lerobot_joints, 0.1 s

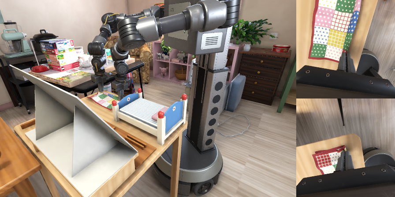R joints 86 21 -123 80 -59 -5 30, 568 -254 29, 7 -12 -99, -86 -51 0, 2. L joints 82 -11 -119 79 -53 -8 121, 466 -86 29, 9 -15 -99, -86 -51 0, 2. Torso joints 723. Base. Camera 610 848 491, -29 -84 -46, -94 34 -3
{"right_j1.pos": 85.8, "right_j2.pos": 21.0, "right_j3.pos": -123.3, "right_j4.pos": 80.0, "right_j5.pos": -59.0, "right_j6.pos": -5.1, "right_j7.pos": 29.9, "right_grip.pos": 2, "left_j1.pos": 81.9, "left_j2.pos": -11.0, "left_j3.pos": -118.8, "left_j4.pos": 78.9, "left_j5.pos": -53.4, "left_j6.pos": -7.9, "left_j7.pos": 121.3, "left_grip.pos": 2, "t1.pos": 723.1, "forward.pos": 0.0, "left.pos": 0.0, "turn_left.pos": 0.0}

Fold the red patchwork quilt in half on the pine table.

{"right_j1.pos": 85.0, "right_j2.pos": 22.0, "right_j3.pos": -123.8, "right_j4.pos": 81.4, "right_j5.pos": -58.0, "right_j6.pos": -6.4, "right_j7.pos": 30.2, "right_grip.pos": 4, "left_j1.pos": 80.2, "left_j2.pos": -11.7, "left_j3.pos": -118.3, "left_j4.pos": 78.3, "left_j5.pos": -54.0, "left_j6.pos": -9.5, "left_j7.pos": 121.3, "left_grip.pos": 5, "t1.pos": 723.2, "forward.pos": -0.1, "left.pos": 0.0, "turn_left.pos": 0.0}
